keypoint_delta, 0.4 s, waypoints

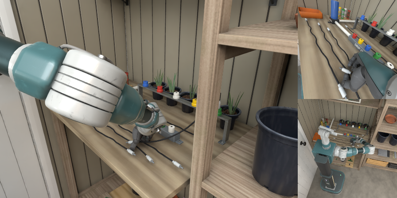R -65 483 666, -36 93 6, 17 0 98, 14, tips 17 26 106, 17 67 108, 6 43 74, -10 40 66, -22 39 60. Base. Camera 480, -1 41 91, 100 2 0

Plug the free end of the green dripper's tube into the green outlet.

R500501503501499508498499490t501504500i500497500m500501500r500500499l501500500 B500500500
